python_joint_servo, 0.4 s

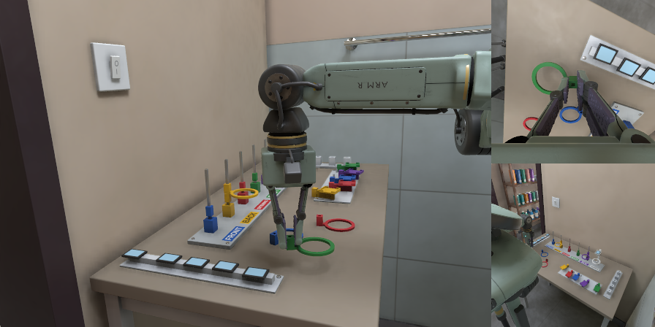R joints -101 107 86 99 73 91 -113, 553 387 65, 0 0 -100, 91 41 0, 13. Torso joints 610. Base. Camera 364 935 324, 42 -88 -22, -90 -42 -5
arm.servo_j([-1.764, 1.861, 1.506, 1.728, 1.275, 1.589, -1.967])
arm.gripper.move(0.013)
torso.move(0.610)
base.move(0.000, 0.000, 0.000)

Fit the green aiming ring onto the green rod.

arm.servo_j([-1.627, 1.925, 1.457, 1.777, 1.204, 1.606, -2.087])
arm.gripper.move(0.000)
